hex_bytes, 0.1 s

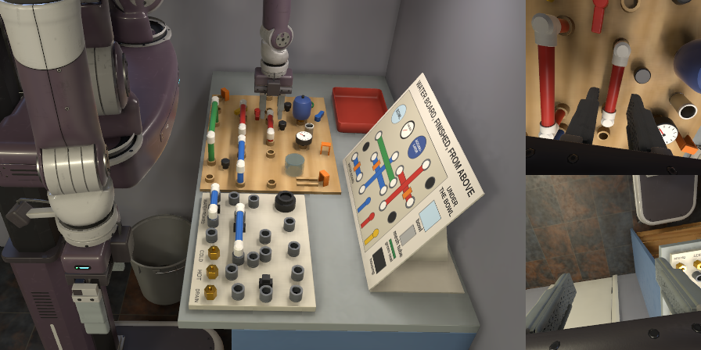R -193 581 449, 0 100 0, -2 0 100, 94. L 49 750 1180, -1 100 0, 100 1 1, 35. Base. Camera 828, 2 63 77, 100 -4 0

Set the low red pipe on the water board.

8008008008008008000007F880485C800800800A1E800800800
